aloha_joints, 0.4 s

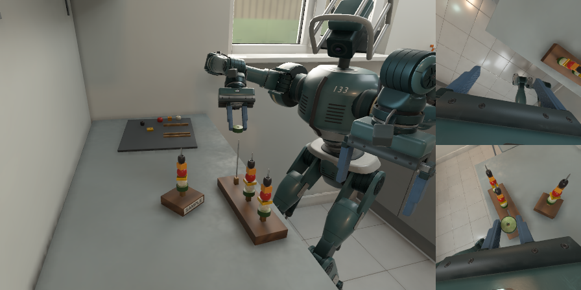R joints 108 47 -91 116 -85 52 15, 467 -46 206, 38 60 -71, 84 -54 0, 31. L joints 122 50 -107 70 -74 105 -161, 512 381 232, 0 0 -100, 0 -100 0, 110. Torso joints 275. Base. Camera 989 547 508, -55 -72 -42, -80 59 3
[2.132, 0.880, -1.861, 1.225, -1.291, 1.829, -2.812, 1.00, 1.879, 0.821, -1.585, 2.022, -1.475, 0.901, 0.264, 0.28, 0.275, 0.000, 0.000, 0.000]

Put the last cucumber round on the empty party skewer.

[2.132, 0.880, -1.861, 1.225, -1.291, 1.829, -2.811, 1.00, 1.867, 0.736, -1.587, 1.947, -1.494, 0.893, 0.276, 0.26, 0.275, 0.000, 0.000, 0.000]
